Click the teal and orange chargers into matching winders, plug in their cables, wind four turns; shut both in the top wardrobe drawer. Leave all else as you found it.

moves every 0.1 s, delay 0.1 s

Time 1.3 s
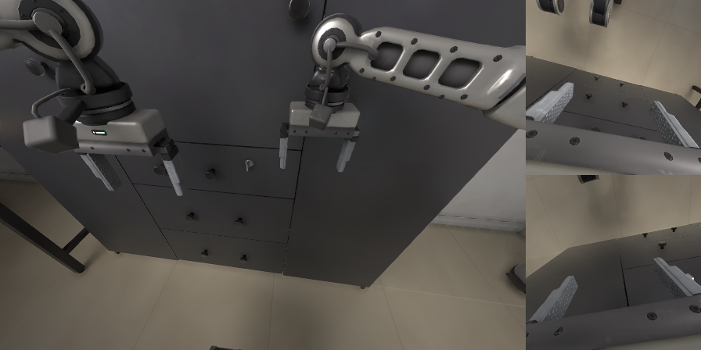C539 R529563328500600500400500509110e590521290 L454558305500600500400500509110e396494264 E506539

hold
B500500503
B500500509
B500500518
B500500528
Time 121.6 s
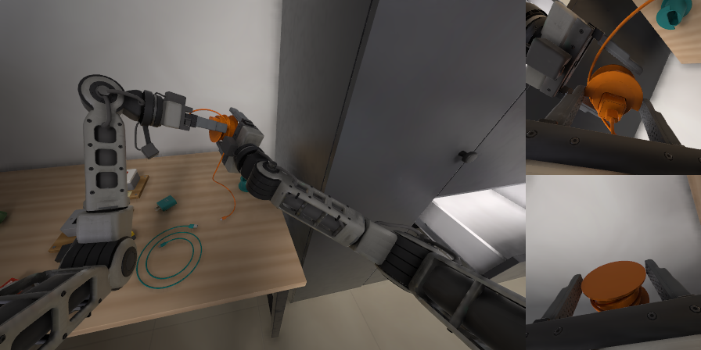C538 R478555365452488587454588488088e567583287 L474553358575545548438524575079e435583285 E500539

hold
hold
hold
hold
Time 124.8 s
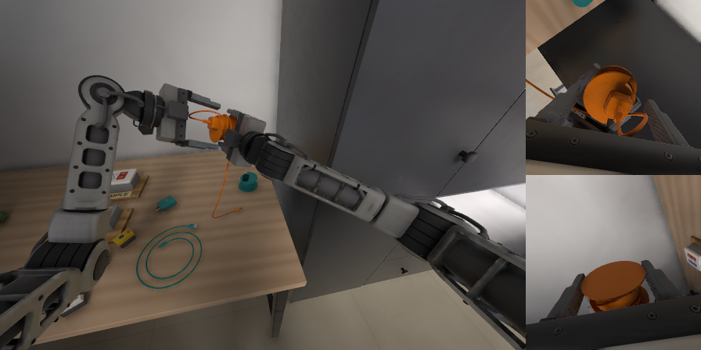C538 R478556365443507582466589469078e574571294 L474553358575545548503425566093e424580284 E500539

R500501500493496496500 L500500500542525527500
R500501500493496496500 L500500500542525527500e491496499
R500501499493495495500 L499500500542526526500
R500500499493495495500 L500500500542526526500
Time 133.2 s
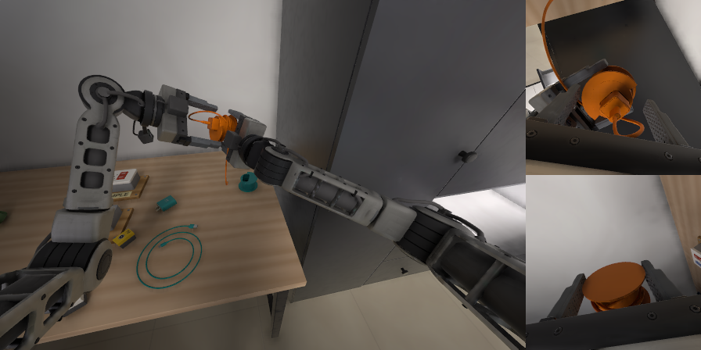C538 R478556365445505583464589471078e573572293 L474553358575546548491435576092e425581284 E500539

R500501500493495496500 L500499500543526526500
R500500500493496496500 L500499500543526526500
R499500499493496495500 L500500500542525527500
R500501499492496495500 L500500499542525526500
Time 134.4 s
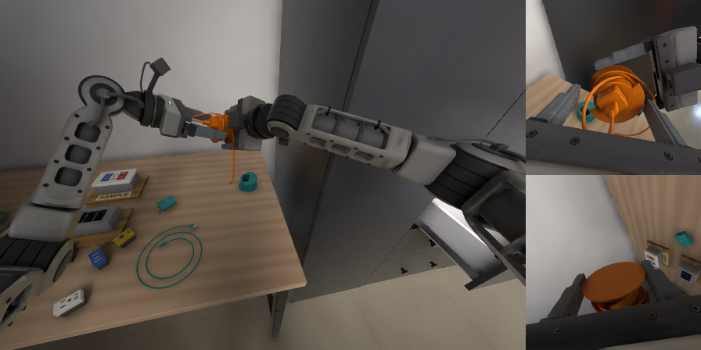C538 R478557364435541564491579440078e579546301 L474553358575546548550507414092e412575282 E500538

R500500499493496496500 L499500500542525526500
R500500499493496495500 L500500500542526526500
R501501499493496496500 L500500500542526527500e496497499
R500500499 L500499500542525526500
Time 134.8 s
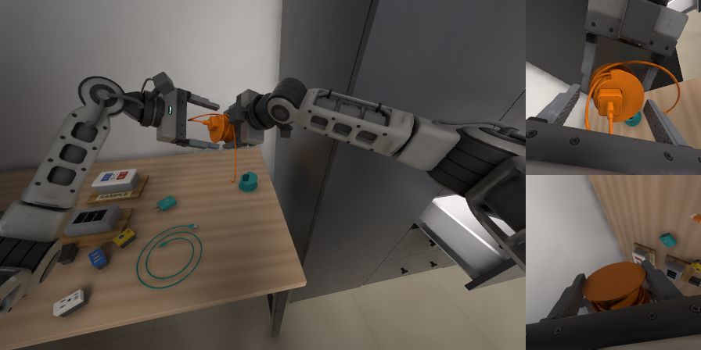C538 R478558364434553554501572431078e578540302 L474553358575545548496576435092e409573281 E500539

L500500500542525526500
R500500500500500500500 L500500500542525526500
L500500500538523524500
R500500500 L500500500523514515500
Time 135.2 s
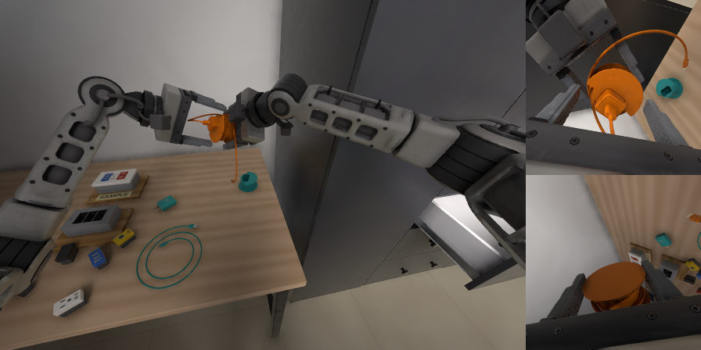C538 R478558364434554552503571429078e577539302 L474553358575545548449586499092e407571280 E500539

L500500500508505505500
hold
L500500500500500500460
L500500500500500500460
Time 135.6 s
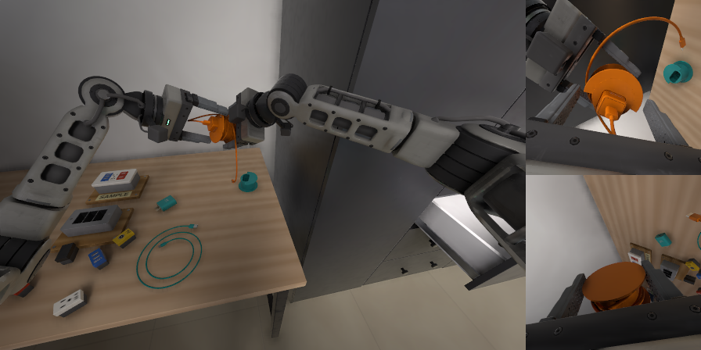C538 R478558364434555552503571429078e577539302 L474553358575545548442580515091e407571280 E500539

L500500499500500500460
L500500499500500500490
R500499500500500500510 L500500500500500500490
L500500500499500500490
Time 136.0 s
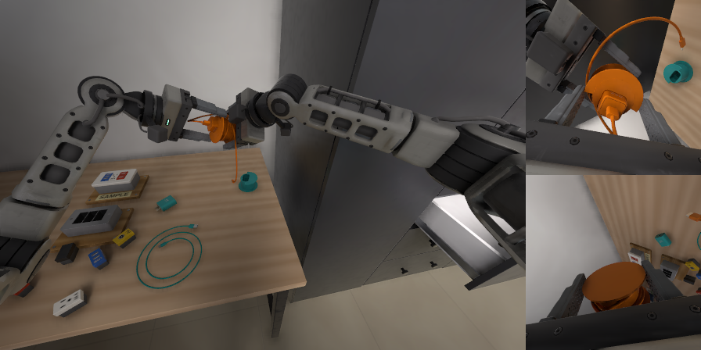C538 R478558364434554552503571429083e577539302 L474552358575545548442580515079e407571280 E500539

L500500500
hold
L500499500497498498500
R500500500503502502500 L500499500483489489500e504504501
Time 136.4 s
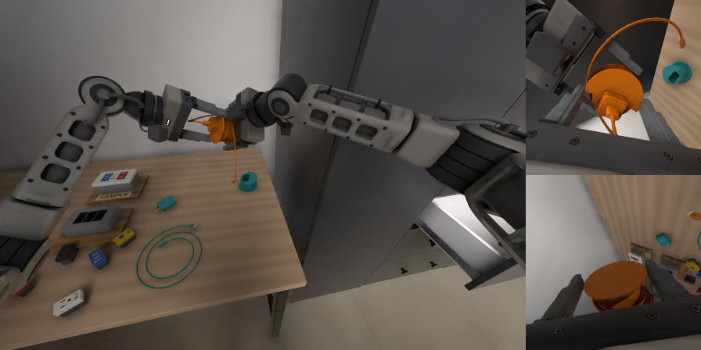C538 R478558364434554552503571429088e577539302 L474553358575546547443581513079e407570280 E500539

R500500501507504504500 L500499500469481480500
R500500501508505505500 L500500500463478476500
R500499501508505505500 L500500500462477476500
R500499501508505505500 L500500500462477476500
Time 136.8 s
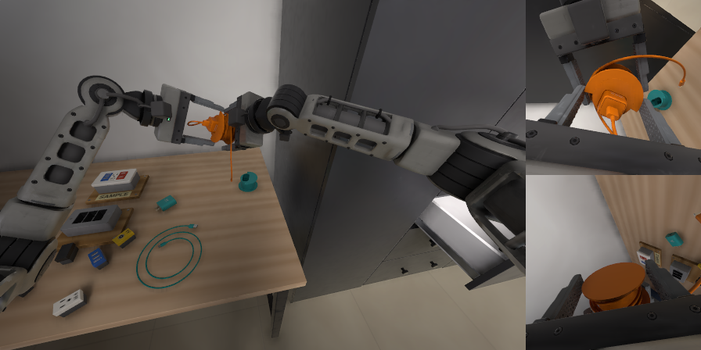C538 R478557364435545560494577436088e579542301 L474553358575545548471588462079e408572281 E500539

R500499501508505505500 L500499500462477476500e506504501
R500499500508505505500 L500499500462477476500
R500499500508505505500 L500500500462477476500
R500499501508505505500 L500500500462477476500
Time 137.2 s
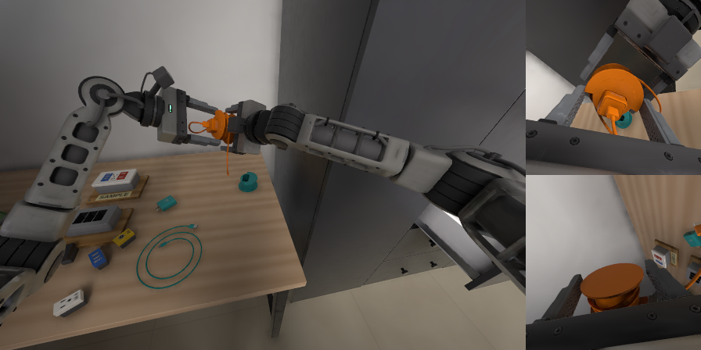C538 R478557364437533570484583446088e579549300 L474553358575545548520554418079e410573281 E500539

R500498501509504505500 L500500500461477476500e507505502
R501499501508505505500 L500499500461477476500
R501499501508505505500 L501499500462477476500
R500499500508505505500 L500499499462477476500
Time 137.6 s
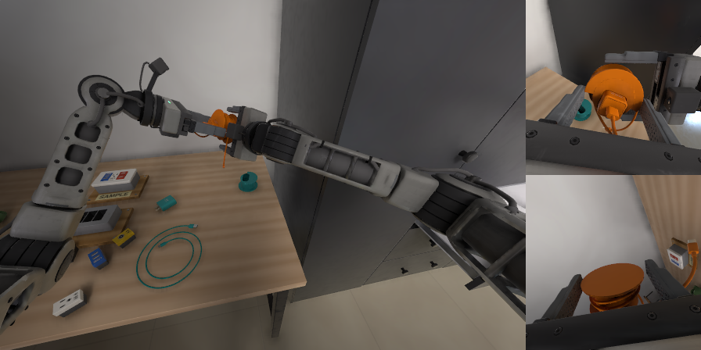C538 R478556365440519577474587458088e578558298 L474552358575546548557490419079e413575282 E500539

R500499500508505505500 L500500499462477476500
R500499501508505505500 L500500500462477476500e510505502
R500499501509505505500 L500500500462477476500
R500499500509505505500 L500500500461477476500
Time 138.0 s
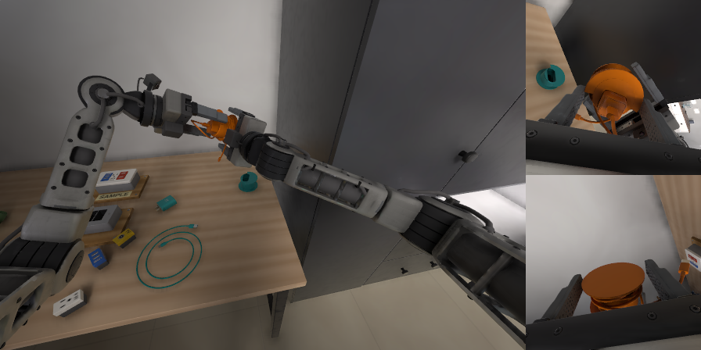C538 R478556365444507583466589469088e575568295 L474552358575545548565437457079e416577282 E500539

R501499500508505505500 L500499500461477476500
R501498500508505505500 L500499500462477476500
R501499500507504505500 L500500500466479479500e511505502
R500499500505502503500 L500500500479487487500
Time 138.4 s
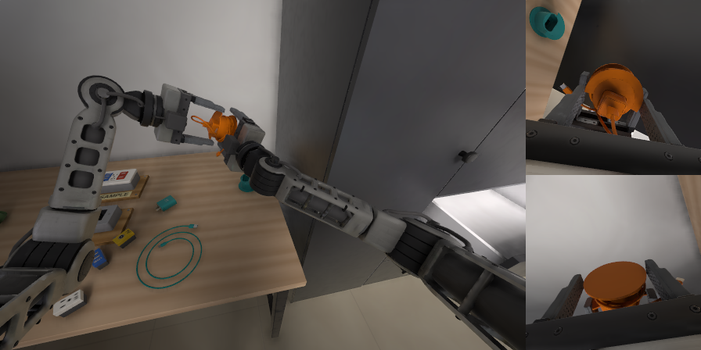C538 R478556365450492587457589483088e570577291 L474552358575545548540411522079e419578283 E500539

hold
hold
R499501500500500500460
R500501500500500500460
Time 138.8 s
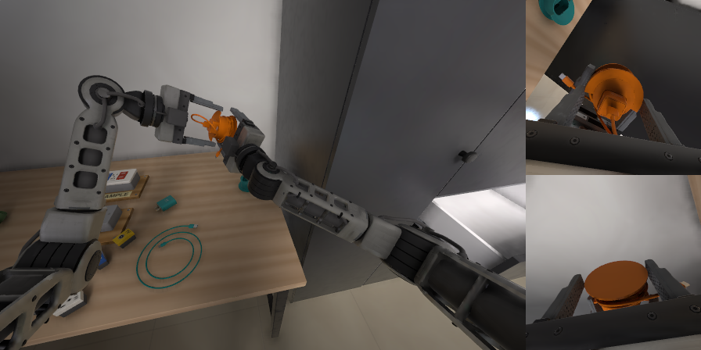C538 R478556365452487587455588488087e569580289 L474553358575546548526413542079e421579283 E500539

R500499500500500500460
R500499500500500500490
R500499500500500500490 L500500500500500500513
R500499500500500500490
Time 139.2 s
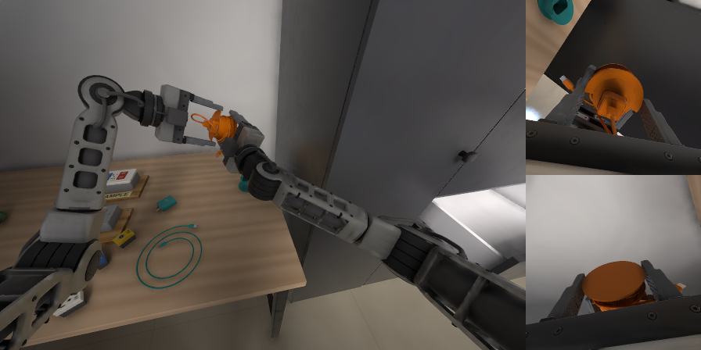C538 R478556365452487587455588488078e569580289 L474552358575545548526413542079e421579283 E500539

hold
R500500500496498498500 L500500499511507507500
R500501500491495495500 L500500499528517518500
R499501500488493492500 L500500500538523524500
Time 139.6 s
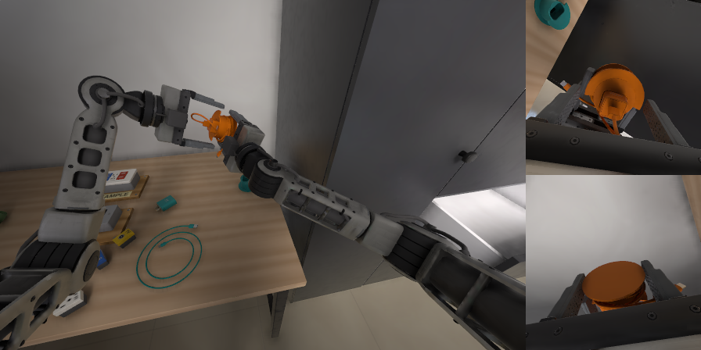C538 R478556365450492586457589483078e570579290 L474552358575545548535411529092e421579283 E500539

R499502499487492491500e518461517 L500500500541525526500
R499502499486492491500 L500500500542525526500
R500502499486492492500 L500500500542525526500
R499502499486491492500 L500500500542525526500e494497499
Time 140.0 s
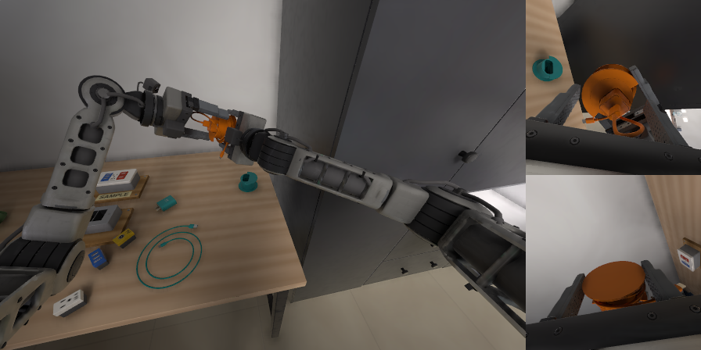C538 R478557365441516579472588462078e576564297 L474553358575545548565436459092e416577282 E500539

R499502499486492492500 L499500500542525526500
R500501498486492492500 L500500500542526526500
R500502498486492492500 L500499500542526526500
R500502498486492492500 L500500500542525526500
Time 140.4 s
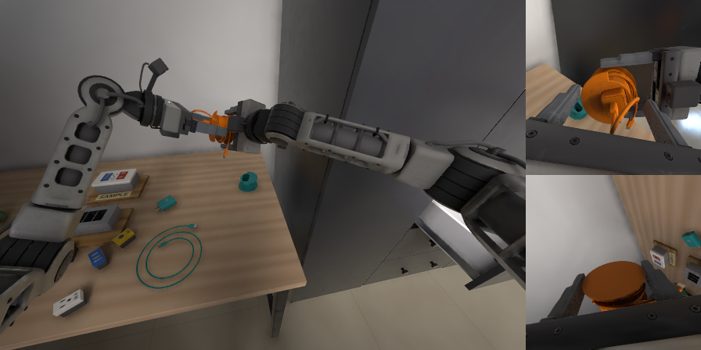C538 R478557364436538566489581442078e579547300 L474552358575545547552502415092e413575282 E500539

R500502498486492492500 L500500500542525526500
R500500498490494494500 L500500500531519520500e498499499
R499500498495497498500 L499500500514508509500
R499500499
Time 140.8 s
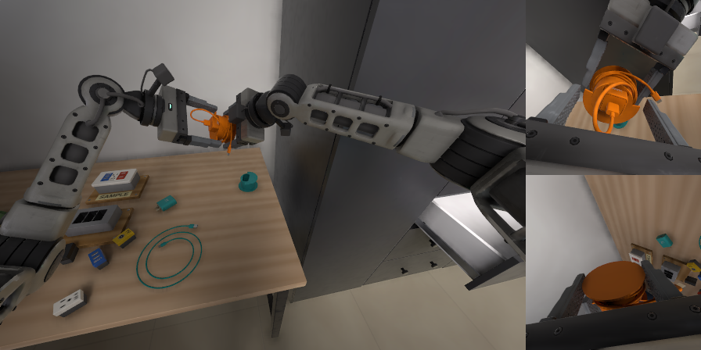C538 R478558364435554553502571430078e578537302 L474552358575546548518555419092e410573281 E500539

L500500500501500500460
L500500500500500500460
L500500499499500500460
L500500499499500500490
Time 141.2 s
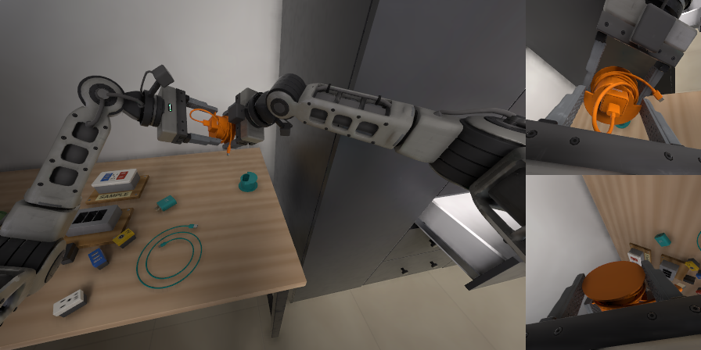C538 R478558364434555552503570429078e577537302 L474552358575545548516559420078e410573281 E500539

R500499500501500500516 L500500500500500500490
R500500500 L500500500500500500490
R500501500 L500500500
hold
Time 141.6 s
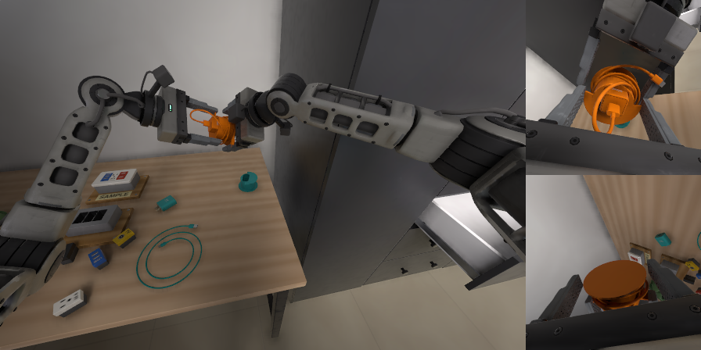C538 R478558364434555552503571429094e577537302 L474553358575546548516558420078e410573281 E500539

hold
hold
hold
R506498496503502502500
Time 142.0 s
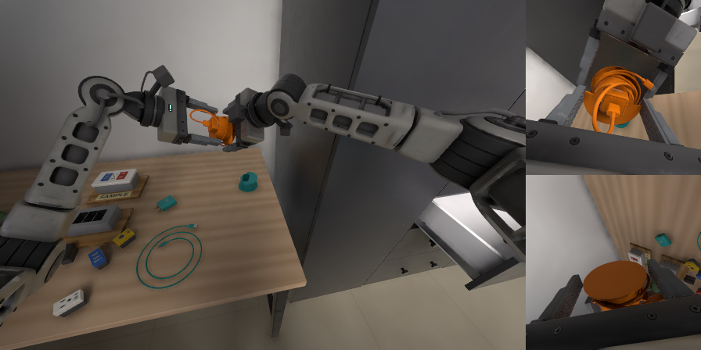C538 R478558364434555552503571429094e577537302 L474553358575546548516558420078e410573281 E500539

R513495490506504504500
R520492485510506506500
R523491481513507506500 L500500499
R524495478513503500500 L495502498500499499500
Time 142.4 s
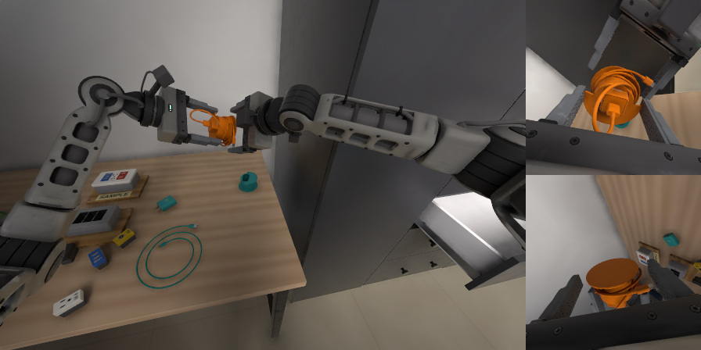C538 R484556359435544562493578438094e585539299 L474553358575545548516558420078e410573281 E500539

R523502477512499491500 L489504496501497499500
R521510477510494481500 L482508493501496499500
R520515478508490475500e516475492 L477510490501495499500
R520516478508489472500e514473492 L473511489502494498500
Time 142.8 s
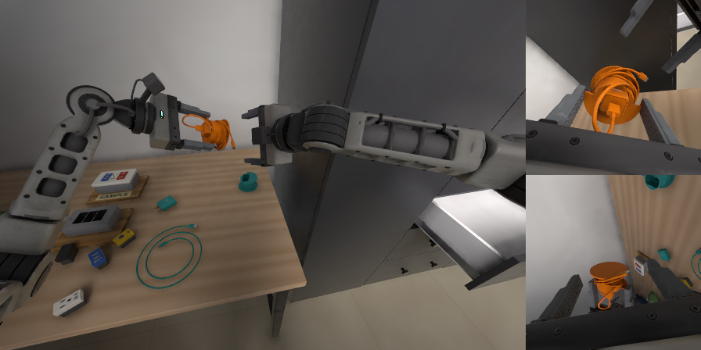C538 R494558349440544567511587452094e596540294 L468555356573544552520559422078e407576277 E500539

R519517477507488472500e510476493 L471513489502493498500
R519518477506486473500e509478492 L471514489501493498500
R520516478505485474500 L471512489502493498500
R520516477504484474500 L471513489502493498500
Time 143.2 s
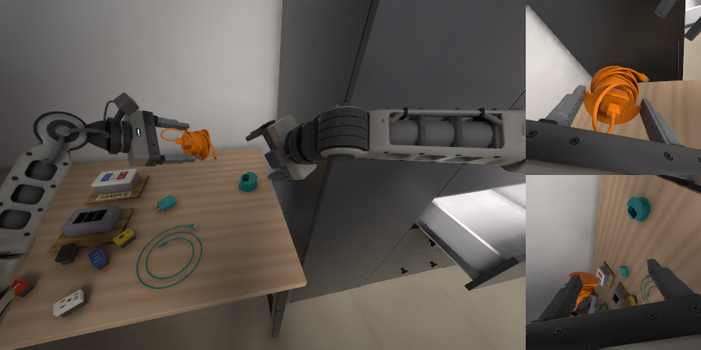C538 R502564341447558562548581466094e601530291 L458560352569541559529560425078e400580264 E500539

R520516477504483474500 L470513489502493498500
R520517477504482474500 L470513489501493498500e493508469
R521517477503482475500 L471513489501493498500
R520516476502481476500 L474512490502493499500
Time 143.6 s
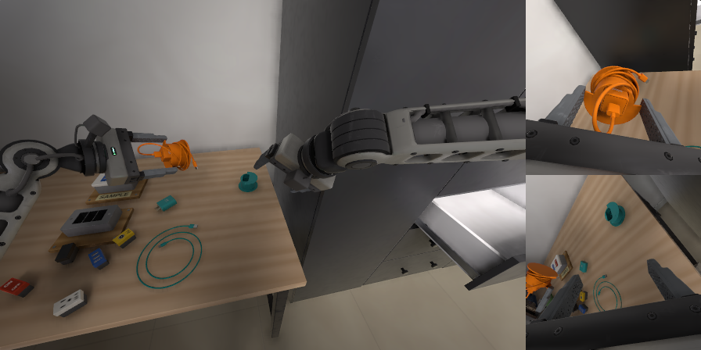C538 R512572329460574554584553491094e604522287 L443567346563537569540561431078e395584250 E500539

R520516476501480477500 L477511491501494499500
R520515477500479478500 L482508493501496499500
R520515478499478478500 L488505495501497499500
R518514479498480481500 L494502498
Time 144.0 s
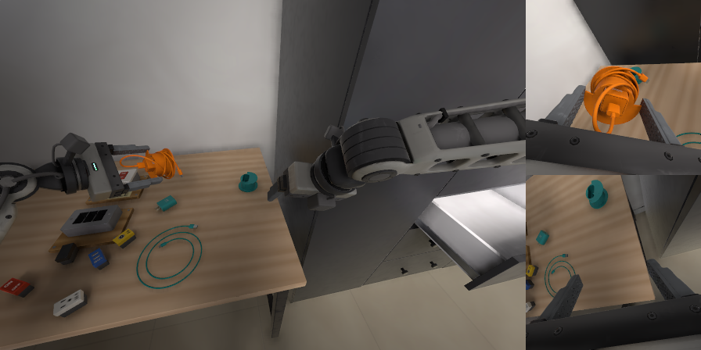C538 R520579319472585544596522520094e606518285 L434571342558534574546561436078e394586240 E500539

R516512482498483484500
R512508487499488488500
R507505492499492492500
R503502496
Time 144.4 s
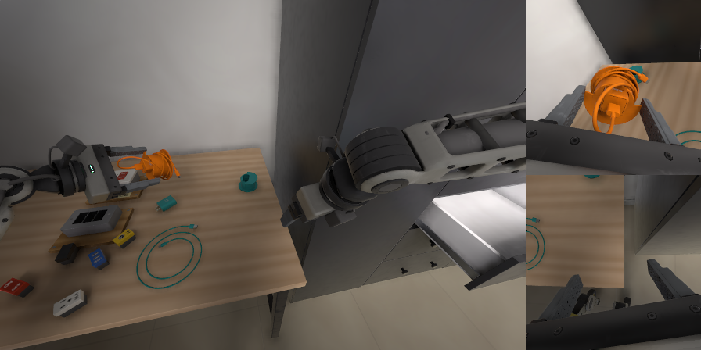C538 R527583312482591537591502541094e606516284 L433571342557534575547561436078e394587238 E500539

R501501499500499499500
hold
hold
hold
B494500494
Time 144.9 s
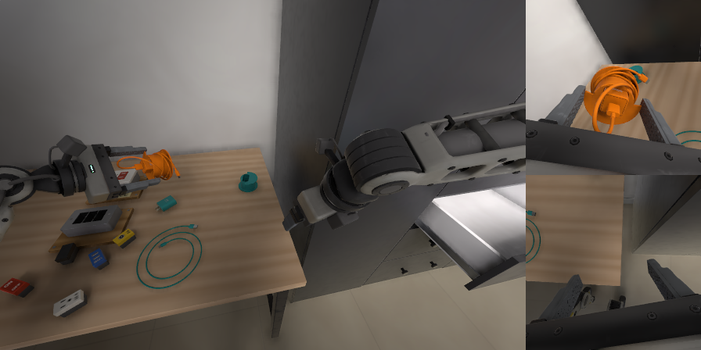C538 R527584312483591537590500543094e606515284 L433571342557534575546561436078e394587238 E500539

B483500484
L501499498 B471501472
B460501462
R501499499 L501499499 B451502453
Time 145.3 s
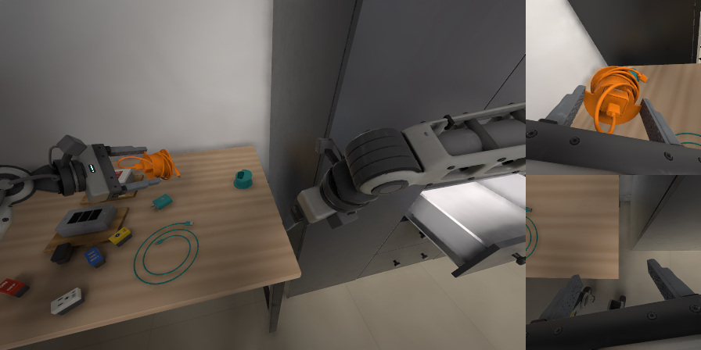C538 R527584312483591537590500543094e606515283 L433571342557534574546561436078e394587238 E500539

B444503446
L501499499 B439504440
B436504437
B435504436
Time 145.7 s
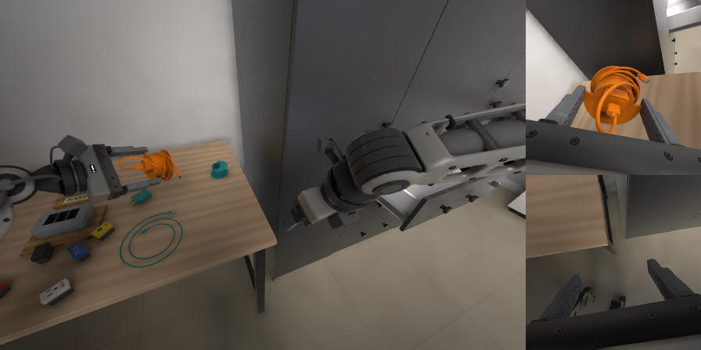C538 R527584312483591537590500543094e606515283 L433572342557534574546561436078e394587238 E500539

B436503437
B439503441
B445503447
B453503454
